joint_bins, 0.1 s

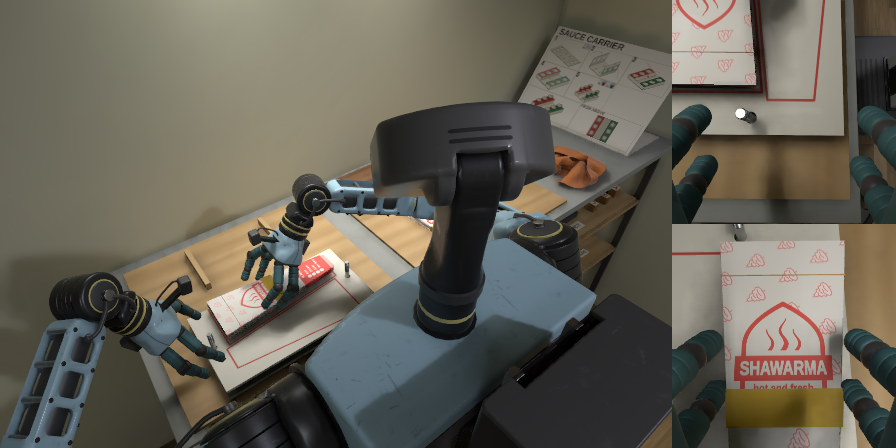R joints 66 27 -68 100 -95 70 -114, 458 54 882, 1 59 -80, 100 -1 0, 74, tips 19 -45 131, 19 45 131, -19 46 131, -19 -46 131. L joints 28 68 -16 124 -77 91 -136, 382 216 920, 0 -50 -87, -100 1 0, 89, tips 19 53 131, 19 -52 131, -19 -53 131, -19 53 131. Torso joints 602. Base. Camera -144 270 1562, 64 -42 -64, -58 -81 -4

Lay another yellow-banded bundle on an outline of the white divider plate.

125 129 127 127 126 126 126 168 128 128 128 128 128 128 128 127 128 128 128 128 128 128 128 128 128 128 128 204 128 128 128 128 128 128 128 128 128 128 128 128 128 128 128 128
